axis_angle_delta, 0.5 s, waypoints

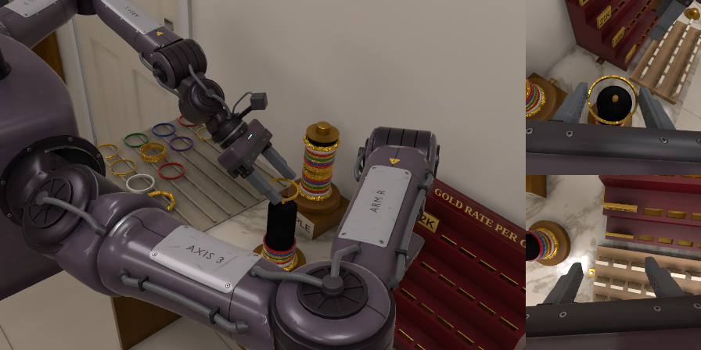R 474 -346 168, 19 20 -96, 21 -97 -16, 78. L 463 -138 210, 36 -67 -65, -88 -47 0, 64. Base. Camera -62 -659 797, 54 59 -61, 76 -65 5

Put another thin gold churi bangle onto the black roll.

right position: 0.0 0.1 0.0; rotation: -0.93 0.06 0.37 0.1
left position: -0.1 -0.7 -0.7; rotation: -0.98 0.07 0.20 0.2; gripper: 6.0
base: 0.0 0.0 0.0
